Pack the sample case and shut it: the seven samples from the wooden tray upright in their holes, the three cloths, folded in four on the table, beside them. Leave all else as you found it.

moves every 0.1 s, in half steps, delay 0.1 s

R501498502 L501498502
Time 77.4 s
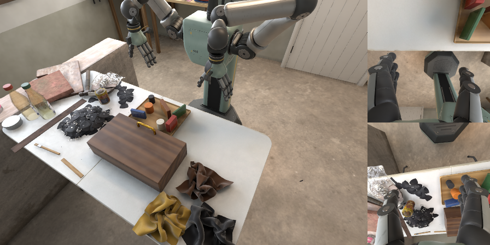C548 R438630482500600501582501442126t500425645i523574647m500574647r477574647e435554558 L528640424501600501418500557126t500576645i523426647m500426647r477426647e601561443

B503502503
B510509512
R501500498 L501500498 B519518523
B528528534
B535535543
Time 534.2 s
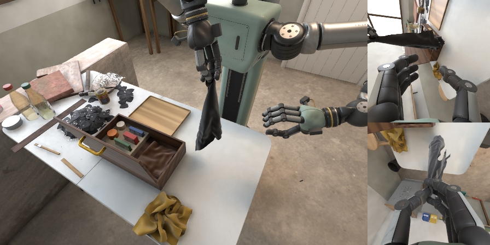C548 R515584372521591463545525586000t500496644i523500645m500512649r477500645e461533462 L565623354409537516537593494044t500531645i523470646m500470647r477471647e677572407

Le484460491
Le481458488
Le479458487
Le477462485
Le476462484
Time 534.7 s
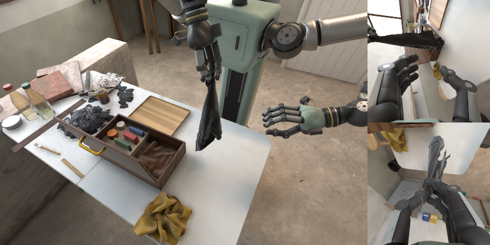C548 R515584372521591463545525586000t500496644i523500645m500512649r477500645e461533462 L565623354409537516537593494044t500531645i523470646m500470647r477471647e672560405

L499498504e472460483
Le472462483
Le468462480
L499498502500502500500e467464477
R499498504501502498500 L499500502502502501500t500496500i500503500m500504500r500504500e475476480
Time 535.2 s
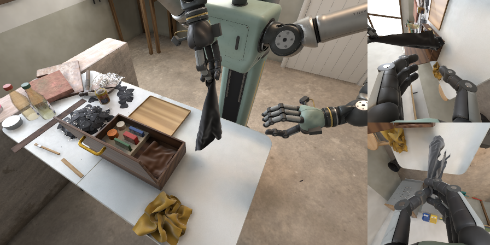C548 R515584372521591463545525586000t500496644i523500645m500512649r477500645e461533462 L565623354409537516537593494044t500531645i523470646m500470647r477471647e665548401

R497496503501508498500 L497500503506500500500t500498500i500501500m500501500r500501500e488496484
R497492503503514497500 L493500504514498502500t500494498i500503499m500503499r500503499
R499488504504520493500e511486505 L490502505520498504500t500498500i500502500m500503500r500502500
R498486506504526493500e511482512 L490502505522498504500t500497500i500501500m500502500
R496486505504526493500e508490507 L488502505524496503500t500495499i500502500m500503500r500503500
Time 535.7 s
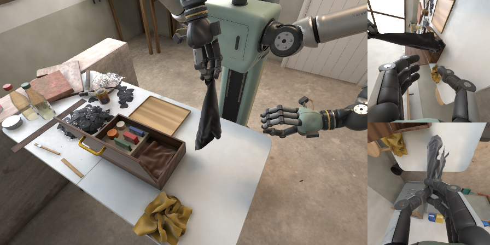C548 R515583372520591463556521580000t500496644i523500645m500512649r477500645e462532462 L563624354408534519535594505036t500527645i523473646m500473647r477474646e662548397

R494486505505526491500 L486502504524496503500t500499500i500502500m500501500r500501500
R494486505505526491500 L486504504524498505500t500501500
R496488505504526493500e510488507 L486504504524498505500
R496488505504526493500e514484510 L488502505524498503500
R496486505502526492500e511490505 L488502505522498503500
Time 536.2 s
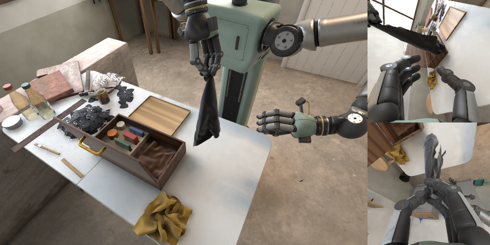C548 R513580372517591462576513564000t500496644i523500645m500512649r477500645e464529464 L560625355406525524531591527034t500526645i523475646m500475647r477475647e664556393

R494488505503526490500e508494502 L486502504522498503500
R494488505505526491500e513488506 L484502504524496503500
R494488505504526493500e515486505 L486504504524496505500
R496490505504526493500e513492500 L486504506524498505500
R494490505505526491500e509496497 L486502506524498505500
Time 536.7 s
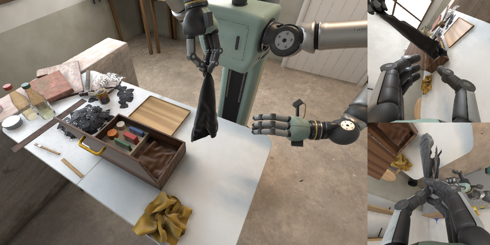C548 R512577373514591461590505543000t500496644i523500645m500512649r477500645e467526466 L556626355405516526527584548034t500527645i523475646m500475647r477475647e665563389

R493490502505526491500e509496498 L484502504524498503500
R493490504504526493500e514490502 L484502504524498503500
R494492505504526493500e513490504 L484502506522498503500
R496492505502526492500e510494501 L484504506522496504500
R494492505502526492500e511496499 L484502506522496504500
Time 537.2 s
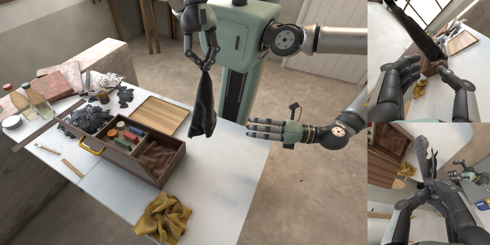C548 R510575373511592462598496520000t500496644i523500645m500512649r477500645e469524467 L552627356404507526523572566034t500527645i523475646m500475647r477475647e665571385

R495492503505526491500e515492500 L484502506520498504500e493522483
R495492503505526491500e516490501 L484502506520498504500
R494492505504526493500e513494498 L482504505520498502500
R493494504504526493500e511496497 L482502505518498503500
R493494502505526491500e515492500 L482502505518498503500
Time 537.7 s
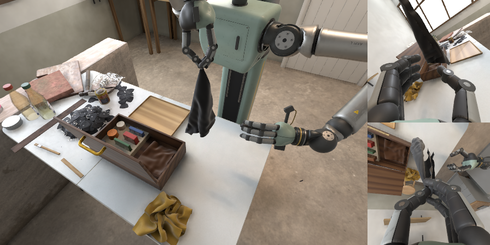C548 R509573373509593463599488495000t500496644i523500645m500512649r477500645e472522468 L547628356403498524519558579034t500527645i523475646m500475647r477475647e664578381

R493494504505526491500 L482504505520498504500
R494492505504526493500 L482502505520498504500
R495492503502526492500e513496498 L481502507520498502500
R493494502502526492500e516492503 L480502504518498501500
R493494504504526493500 L479502506518498503500
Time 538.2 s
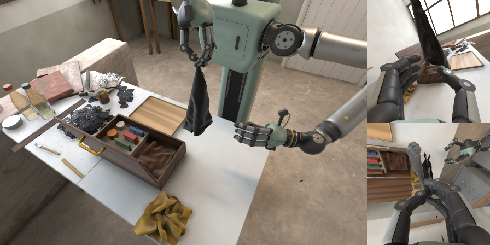C548 R507572372507593465594482470000t500496644i523500645m500512649r477500645e475520468 L542629357403491521515543589034t500527645i523475646m500475647r477475647e663584378

R493494504505526491500 L479502506520498504500
R493494502505526491500e512498495 L480504504520498504500
R491494502504526493500e518492501 L480504504520498504500
R493494504504526493500e518492501 L480502504520498502500
R493494504504526493500 L479502506518498501500
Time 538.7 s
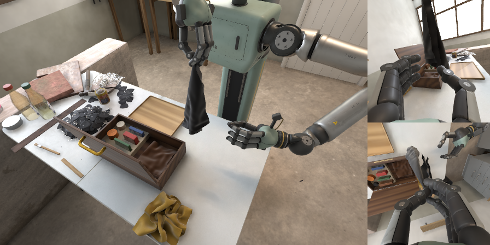C548 R505570372505594467581477447000t500496644i523500645m500512649r477500645e478519468 L536631357403484517512526596034t500527645i523475646m500475647r477475647e661591376

R491496502505526491500 L477502506518498503500
R491496502503526490500e512498495 L477502506520498504500
R491496502502526492500e515496500 L478502504520498504500
R493496504504526493500e512500493 L477502506520498504500
R494498505504524493500 L479502506516498501500
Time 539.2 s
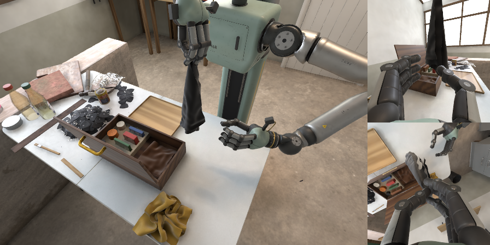C548 R503570372505595469564474428000t500496644i523500645m500512649r477500645e481518468 L530631358403478512510509599034t500527645i523475646m500475647r477475647e658599373

R493498502504520495500 L484502504514498502500
R495498503501512496500e509500497 L489500503508498500500
hold
L499496504500500500500
L501498502
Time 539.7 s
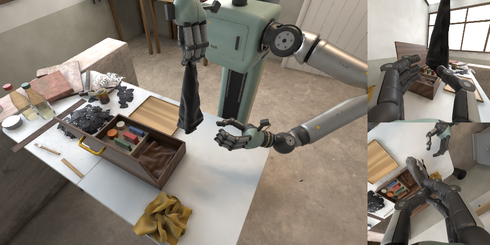C548 R502569372505596471553473420000t500496644i523500645m500512649r477500645e483518467 L527632358403476508509500600034t500527645i523475646m500475647r477475647e656603372

hold
hold
hold
hold
hold
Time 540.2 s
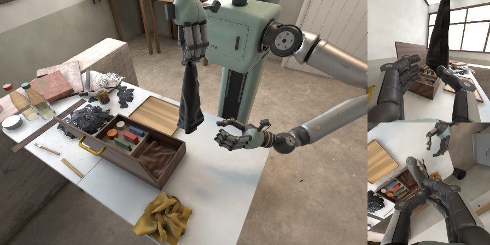C548 R502569372505596471553473420000t500496644i523500645m500512649r477500645e482518467 L527632358403476509509500600034t500527645i523475646m500475647r477475647e656603372

hold
hold
hold
hold
hold
L496496507500496500500m500501500r500501500
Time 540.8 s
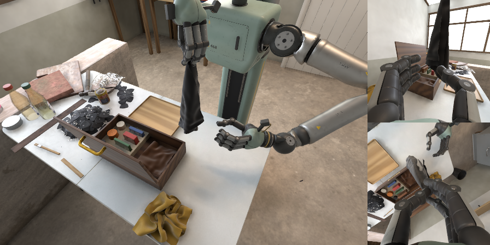C548 R502569372505596471553473420000t500496644i523500645m500512649r477500645e482518467 L527632358403476509509500600034t500527645i523475646m500475647r477475647e656603372

L494494513500490500500t500496500i500504500m500505500r500504500
L490492520500486500500r500505500
L487492523500484500500t500496500i500504500m500505500r500505500
L485490523499484502500t500500501i500499500m500501500r500501500
L485490521499484502500t500497499i500501500m500502499r500502499
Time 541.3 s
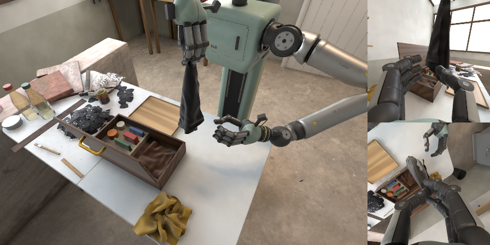C548 R502569372505596471554473420000t500496644i523500645m500512649r477500645e482518468 L525631361403476499499500600027t500524645i523479646m500479647r477479647e657603373

L483492520500482500500t500499500m500501500r500501500
L482492518500482500500i500500501
L480490511500484500500t500496499i500501500m500502500r500502500
L477490508500488500500t500491498i500504499m500504499r500504499
L476490503t500501500i500501500m500499500r500499500
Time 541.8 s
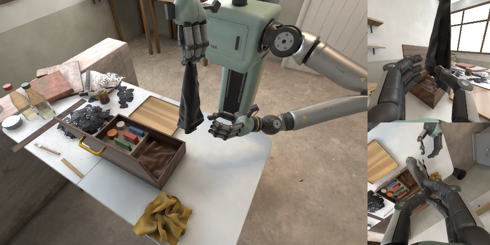C548 R502569372505596471553473420000t500496644i523500645m500512649r477500645e483518467 L520629364404476484484500599023t500522644i523479647m500481646r477481646e655609372

L477492501500498500500t500498500i500502500m500501500r500501500
L477492499t500503502i500500501m500498501r500498501
L479492500t500502501
L484492499
L487494500
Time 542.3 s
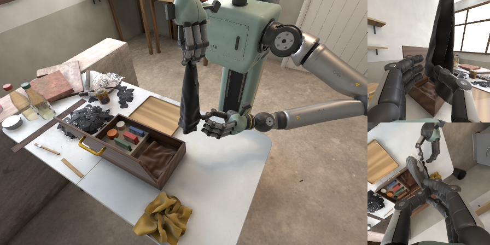C548 R502569372505596471553473420000t500496644i523500645m500512649r477500645e483518467 L514627364405476481481500598021t500520645i523481647m500481647r477481647e651614371

hold
hold
hold
hold
hold
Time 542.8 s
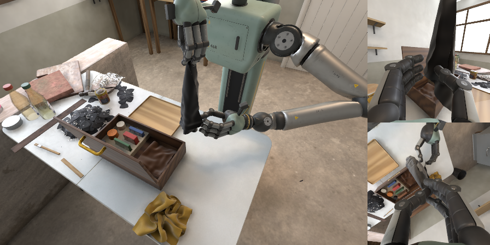C548 R502569372505596471554473420000t500496644i523500645m500512649r477500645e483518467 L513627364405476481481500598022t500521645i523481647m500481647r477481647e650615370

hold
hold
hold
hold
hold
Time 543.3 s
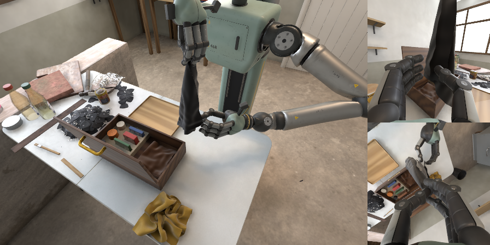C548 R502569372505596471553473420000t500496644i523500645m500512649r477500645e483518467 L513627364405476481481500598022t500521645i523481647m500481647r477481647e650615370

hold
hold
hold
hold
hold
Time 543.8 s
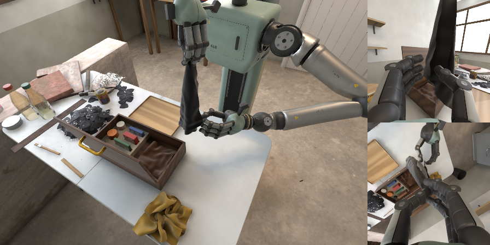C548 R502569372505596471553473420000t500496644i523500645m500512649r477500645e483518467 L513627364405476481481500598022t500521645i523481647m500481647r477481647e650615370

hold
hold
hold
hold
hold
hold
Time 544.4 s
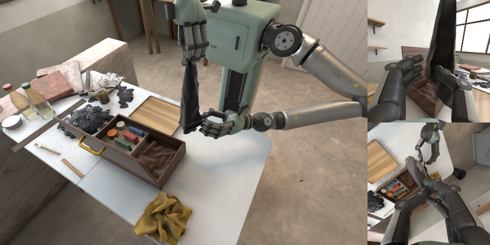C548 R502569372505596471554473420000t500496644i523500645m500512649r477500645e483518467 L513627364405476481481500598022t500521645i523481647m500481647r477481647e650615370

hold
hold
hold
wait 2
L498496499t500497500i500504500m500503500r500503500
L496494499t500495500i500506500m500505500r500505500
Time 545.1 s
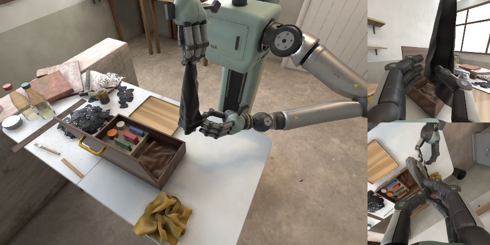C548 R502569372505596471554473420000t500496644i523500645m500512649r477500645e483518467 L513627364405476481481500598022t500521645i523481647m500481647r477481647e650615370

Lm500506500r500506500
L499498502t500495500i500506500m500506500r500506500
Lt500495500i500506500m500506500r500506500
Lt500495500i500506500m500506500r500506500
Lt500495500i500506500m500506500r500506500
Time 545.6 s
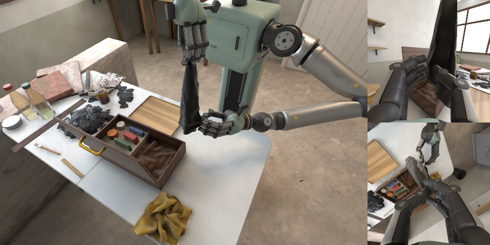C548 R502569372505596471554473420000t500496644i523500645m500512649r477500645e483518467 L512626363405476481481500598009t500515645i523488647m500488647r477488647e650615370

Lt500495500i500506500m500506500r500506500
Lt500495500i500506499m500506499r500506499
Lt500495500i500506499m500506499r500506499
Lt500494500i500505500r500505500
Lt500494499i500503500m500506499
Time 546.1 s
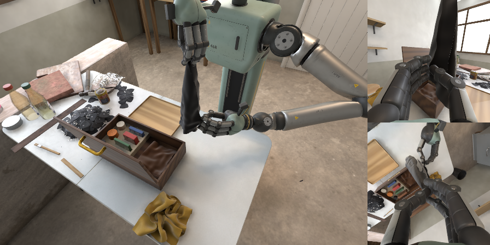C548 R502569372505596471553473420000t500496644i523500645m500512649r477500645e483518467 L512626363405476481481500598000t500510646i523497647m500494648r477497646e650615370

Lt500495498m500506498r500501500
Lt500490495i500504498m500509496r500504498
Lt500486493i500506497m500512495r500506497
hold
hold
hold
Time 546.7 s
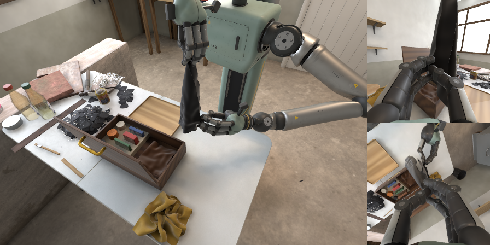C548 R502569372505596471554473420000t500496644i523500645m500512649r477500645e483518467 L512626363405476481481500598000t500507645i523504645m500493649r477504645e650615370

hold
hold
hold
hold
hold
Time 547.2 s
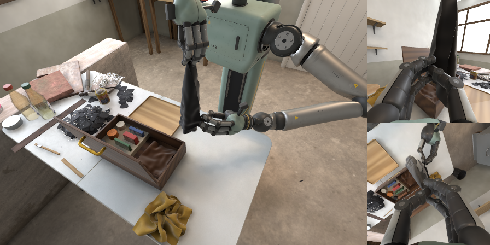C548 R502569372505596471554473420000t500496644i523500645m500512649r477500645e483518467 L512626363405476481481500598000t500507645i523505644m500493649r477505644e650615370

hold
R501500504500494500500 L506496500499500498500
R501500504499488502500 L514492496495502494500
R503498505498482506500 L521488492494504492500
R505498506498476506500 L526486489493506489500
R506502506498474506500 L528484490493506489500
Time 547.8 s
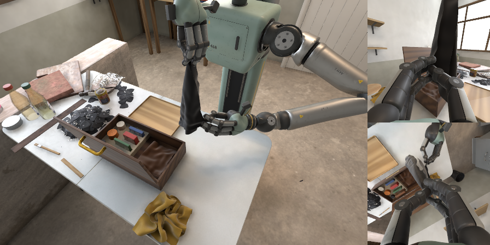C548 R502570372505596471560474425000t500496644i523500645m500512649r477500645e482518468 L515625362404479483482503598000t500507645i523505644m500493649r477505644e653609371

R505502506496472507500 L528484490493504489500
R505502506496472507500 L530486490491504489500
R506502506498474506500 L530486490491506489500
R508504507498474506500 L530486490493506489500
R509506505498474506500 L530486490493506489500
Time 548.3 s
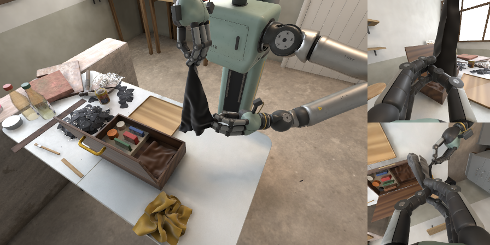C548 R504570373507595471579476443000t500496644i523500645m500512649r477500645e481517470 L523622358401488489488511599000t500507645i523505644m500493649r477505644e660593375

R506506506498474506500 L530486490491506489500
R506506506498474506500 L530486490491504489500
R508506507496472507500 L530486492493504489500
R508506507496472507500 L529486494493506489500
R508506507498474506500e505494506 L530486492493506489500
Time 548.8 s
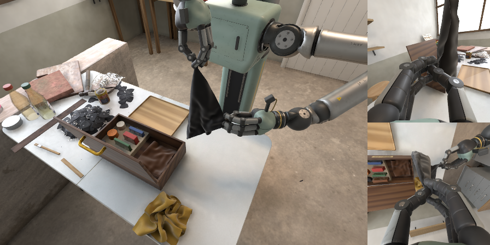C548 R506573374509595471592481466000t500496644i523500645m500512649r477500645e480517471 L532619355400498495494519598000t500507645i523505644m500493649r477505644e664578381

R508508507498474506500 L530486492491504489500
R511506505498474506500 L531486493491504489500
R510506507498474506500 L531486495493506489500
R510508507498474506500 L529488494493506489500e509474526
R510508507496472507500 L529488494491506489500
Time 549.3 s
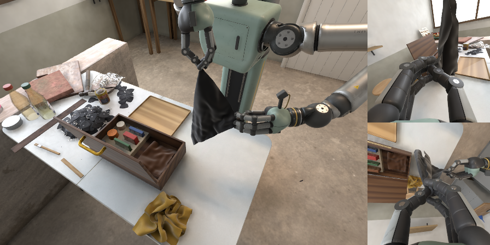C548 R509575374511595472598486490000t500496644i523500645m500512649r477500645e481516472 L540616353400508499502526596000t500506645i523505644m500493649r477505644e666567389

R510508507496474507500 L529486494491506487500
R510510507498474506500 L531486495491506487500
R511510505498474506500 L530486497491506487500
R513512506498472506500 L530486497490506486500
R513514506498472506500 L530486497490506486500
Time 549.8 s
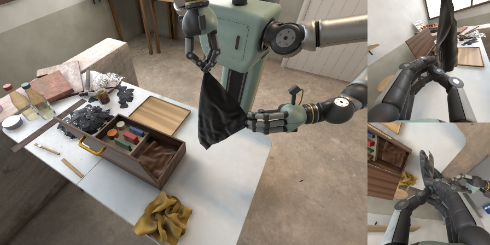C548 R512578375512596473598492515000t500496644i523500645m500512649r477500645e481516473 L548613350402520504510533594000t500506645i523505644m500493649r477505644e668558396

R513516506498474506500 L530486497490506486500
R515518507496474507500 L530486497490506486500
R514518508496474507500 L532486497491506487500
R514516508498474506500 L532486499491506487500
R517518507498474506500 L532486499490506486500
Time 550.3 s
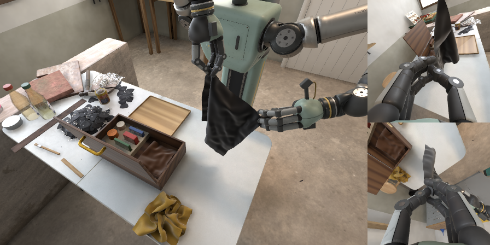C548 R516583376513596474592498540000t500496644i523500645m500512649r477500645e481516473 L557610349406532507520539590000t500506645i523505644m500493649r477505644e667550404

R517520507498472506500 L531488501490506486500
R516520509498472506500 L530488503491508487500
R516522509498474506500 L530490503491508487500
R518522510496474505500 L530490503491506487500
R518522510496474505500e511498499 L530490505490506486500e499490525
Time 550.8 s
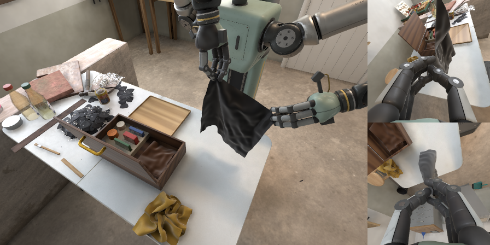C548 R520589378514596477578504562000t500496644i523500645m500512649r477500645e482516471 L566607349411545510531544584000t500506645i523505644m500492649r477505644e665542410

R517520512498474508500e515498498 L529492507490506486500e507500525
R521522513498472508500e512500495 L533492510490506486500e507500525
R521526513498472506500 L533492510491506487500e503494526
R521528515498474506500 L532492512490506486500e502494528
R520528517496474505500 L531494516490506484500e502494528
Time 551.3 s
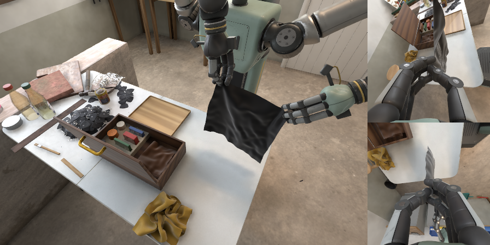C548 R525595380514597478560509580000t500496644i523500645m500512649r477500645e484516471 L575605350418556510541546578000t500506645i523505644m500492649r477505644e665540418

R524528518496474505500 L534492519490506484500e501492530
R524528518498474506500 L533494521491508487500e500492529
R521524515498478506500 L526496516493506489500e497494522
R515518511499484504500 L517498512494504492500e500496515
L508496509
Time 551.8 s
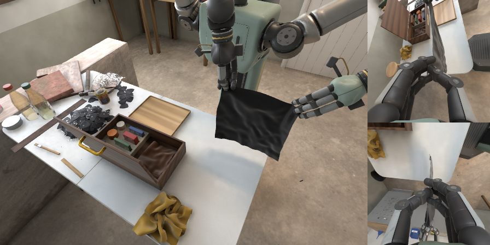C548 R531603384514597480539514591000t500496644i523500645m500512649r477500645e486516470 L583605354426567509551547572000t500506645i523505644m500492649r477505644e665539426

hold
R499498504
L501498502
L501498502
hold
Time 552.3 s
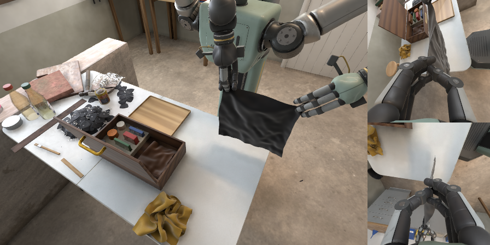C548 R532605384514597480536514592000t500496644i523500645m500512649r477500645e487516470 L585604355427568509553547571000t500506645i523505644m500492649r477505644e665538427

hold
hold
hold
hold
hold
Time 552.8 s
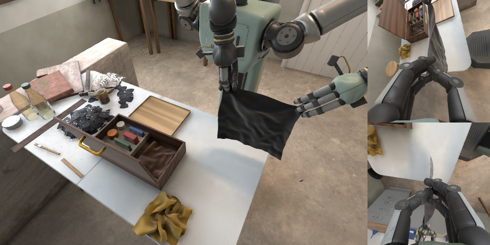C548 R532604384514597480536514592000t500496644i523500645m500512649r477500645e487516470 L585604355427568509553547571000t500506645i523505644m500492649r477505644e665538427

hold
hold
hold
hold
hold
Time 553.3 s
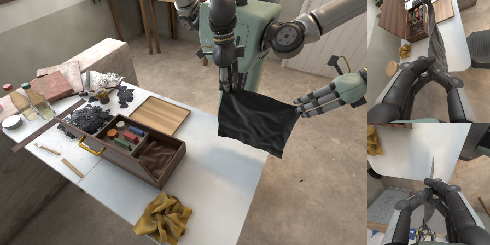C548 R532604384514597480536514592000t500496644i523500645m500512649r477500645e487516470 L585604355427568509553547571000t500506645i523505644m500492649r477505644e665538427

hold
hold
hold
hold
hold
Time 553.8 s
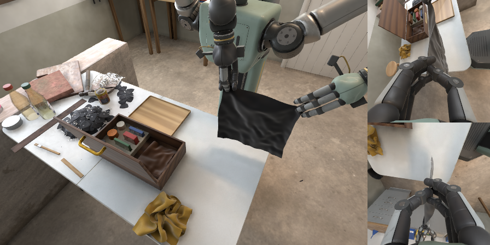C548 R532604384514597480536514592000t500496644i523500645m500512649r477500645e487516470 L585604355427568509553547571000t500506645i523505644m500492649r477505644e665538427

hold
hold
hold
hold
hold
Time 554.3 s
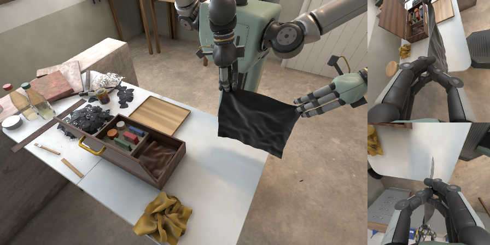C548 R532604384514597480536514592000t500496644i523500645m500512649r477500645e487516470 L585604355427568509553547571000t500506645i523505644m500492649r477505644e665538427

hold
hold
hold
R502506507 L502506507
R503514509 L503516509e509514498
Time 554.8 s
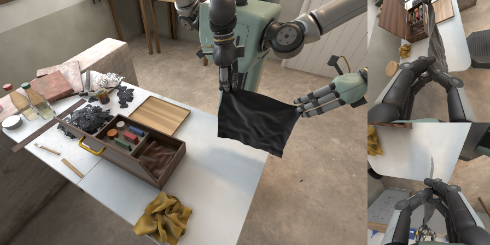C548 R532605384514597480536514592000t500496644i523500645m500512649r477500645e487516470 L585604355427568509553547571000t500506645i523505644m500492649r477505644e665538427

R503522511 L505524510e518524497
R501526511 L508528509e519528493
R500528508 L505530506e518530489
R497528503 L499530502501500498500e518532481
R493528496499500498500 L495526494e516528476
